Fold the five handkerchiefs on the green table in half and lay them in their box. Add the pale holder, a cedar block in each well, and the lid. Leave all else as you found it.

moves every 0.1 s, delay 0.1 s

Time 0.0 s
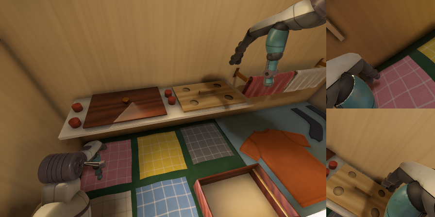C542 R566544346500600501478499597119t521486652i530630654m506630655e668516261 L426650322500600501523501403119t521513652i530370654m506370654e435661204 E487543

hold
E503510
E511535
E521565
E527585
E526582
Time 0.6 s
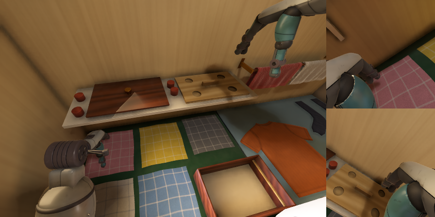C548 R570542345500600501481499598119t521486652i530630654m506630655e669515256 L429648325500600501520501402119t521513652i530370654m506370654e434659207 E489549

E518558
hold
hold
hold
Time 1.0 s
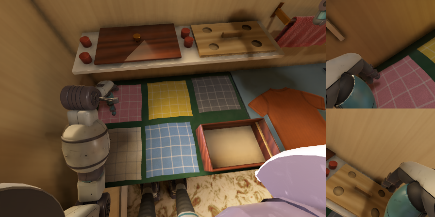C564 R579538342500600501489499599119t521486652i530630654m506630655e670511245 L437644335501600501511501401119t521513652i530370654m506370654e432656216 E494565

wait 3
E502500
E514498
E538493
E570488
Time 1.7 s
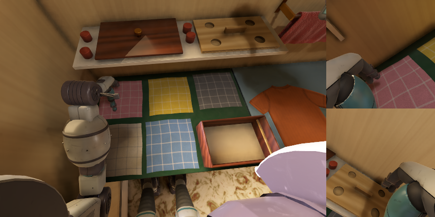C565 R581538341500600501491499600119t521486652i530630654m506630655e670511243 L438644336501600501510501400119t521513652i530370654m506370654e431656218 E495566

E603482
E632478
E653475
E665473
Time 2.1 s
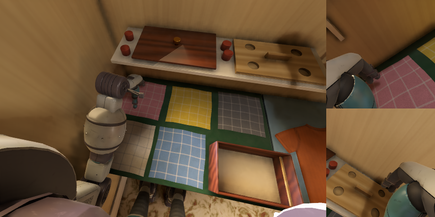C561 R610539307500600501525499597119t521486652i530630654m506630655e662512184 L475645350501600500475501403119t521513652i530370654m506370654e428656241 E515562

E667472
E660473
E644476
E619480
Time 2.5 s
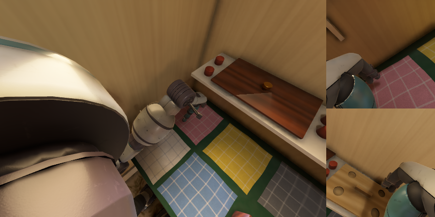C555 R629540221501600501580499560119t521486652i530630654m506630655e592513093 L551646340501600500420501440119t521513652i530370654m506370654e446658284 E553556

E586485
E551491
hold
hold
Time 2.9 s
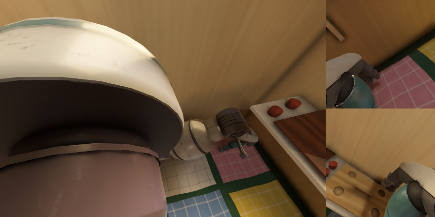C551 R611541168501600500598499521119t521486652i530630654m506630655e525514067 L589647309501600500402501478119t521513652i530370654m506370654e470659301 E578552

hold
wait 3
E499500
E489500
E472500
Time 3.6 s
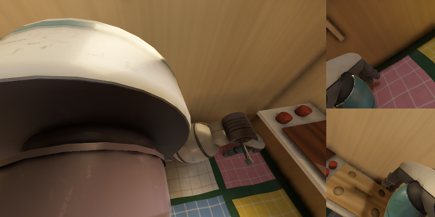C550 R609541165501600500598499518119t521486652i530630654m506630655e519514066 L591647306501600500402501481119t521513652i530370654m506370654e472659302 E580552

E448500
E423500
E399500
E376500
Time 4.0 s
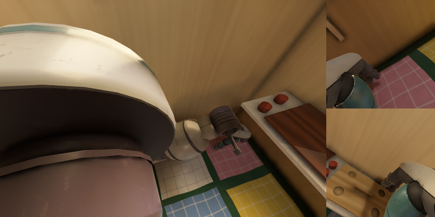C550 R619541183501600500594499534119t521486652i530630654m506630655e546514072 L578647320501600500406501466119t521513652i530370654m506370654e462659297 E570552

E356500
E338500
E324500
E314500
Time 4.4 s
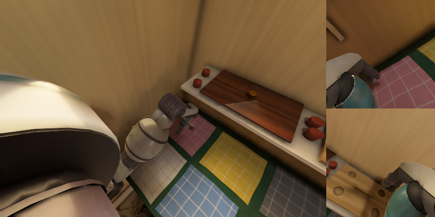C550 R629541253500600501563499578119t521486652i530630654m506630655e625514120 L523647348501600500438501422119t521513652i530370654m506370654e436659268 E539552

E309500
E307500
E309500
E315500
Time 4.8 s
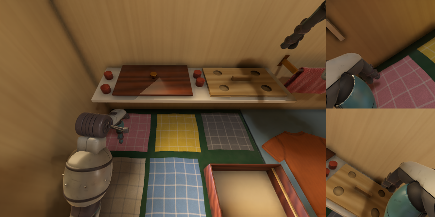C550 R580541338500600501491499600119t521486652i530630654m506630655e670514240 L438647333501600501510501400119t521513652i530370654m506370654e431659214 E495552

E325500
E339500
E356500
E377500
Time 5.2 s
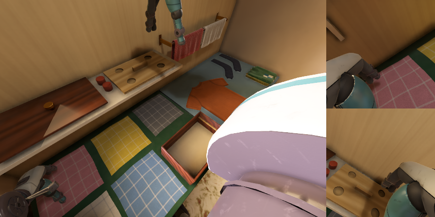C550 R490541365499600500426499567119t521486652i530630654m506630655e623514354 L389647265500600501575501433119t521513652i530370654m506370654e464659173 E452552

E400500
E425500
E452500
hold
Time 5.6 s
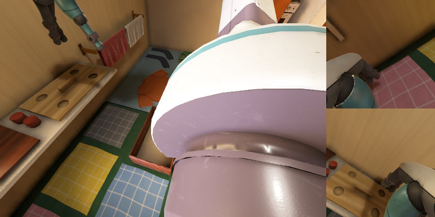C550 R433541347499600500404499527119t521486652i530630654m506630655e557514396 L387647212500600501596501474119t521513652i530370654m506370654e496659164 E426552

hold
hold
hold
hold
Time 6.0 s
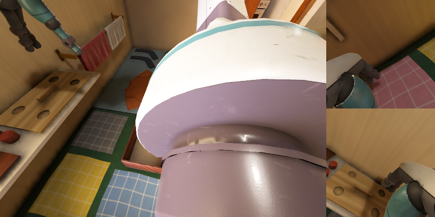C550 R424541341499600500402499518119t521486652i530630654m506630655e542514401 L390647203500600501598501482119t521513652i530370654m506370654e502659164 E420552

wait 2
E508500
E528498
E558496
E591493
E622491
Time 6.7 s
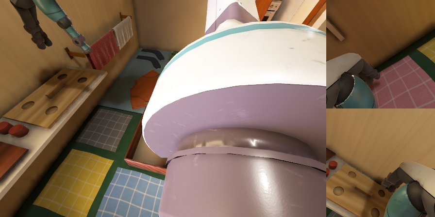C550 R433542347499600500404499526119t521486652i530630654m506630655e556514397 L388648212500600501597501474119t521513652i530370654m506370654e496659164 E425551

E645490
E660489
E664488
E657488
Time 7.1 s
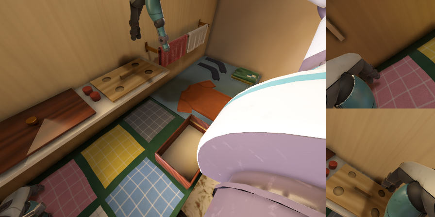C548 R499542365499600501431499572119t521486652i530630654m506630655e631515345 L391648272500600501570501428119t521513652i530370654m506370654e460659175 E456549

E640490
E614492
E580494
hold
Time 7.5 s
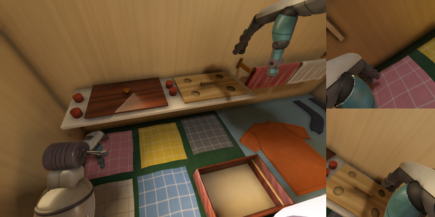C545 R573543342500600501484499599119t521486652i530630654m506630655e670516250 L432649327500600501516501401119t521513652i530370654m506370654e433660209 E491546

hold
hold
hold
hold
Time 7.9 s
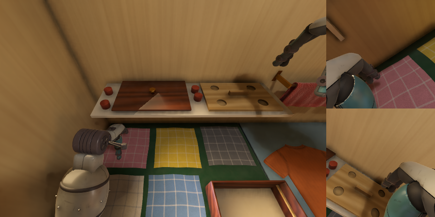C544 R589543329500600501500499600119t521486652i530630654m506630655e670516223 L447649337501600501501501400119t521513652i530370654m506370654e430660219 E500546

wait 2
B498500500
B492498500
B483495500
B471491500
B460488500
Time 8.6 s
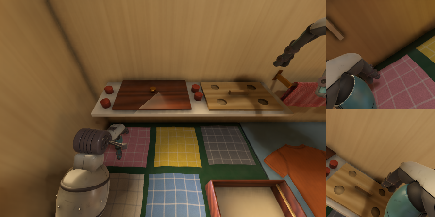C545 R589543329500600500500500600119t521486652i530630654m506630655e671515222 L447649336501600500501500400119t521513652i530370654m506370654e430660218 E500546

B450485500
B443483500
B438481500
B434480500
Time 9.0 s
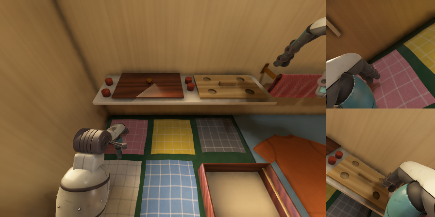C544 R589543329500600501500499600119t521486652i530630654m506630655e670515223 L447649337501600500501500400119t521513652i530370654m506370654e430660219 E500546

B432480500
B431480500
B433480500
B436481500
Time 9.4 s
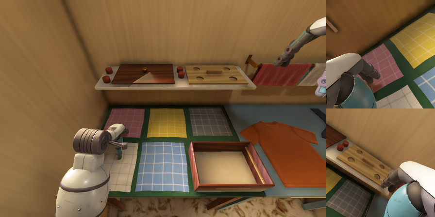C544 R589543329500600501500499600119t521486652i530630654m506630655e670516223 L447649337501600500501500400119t521513652i530370654m506370654e429660219 E500546

B442482499
B449485499
B458487500
B467490500
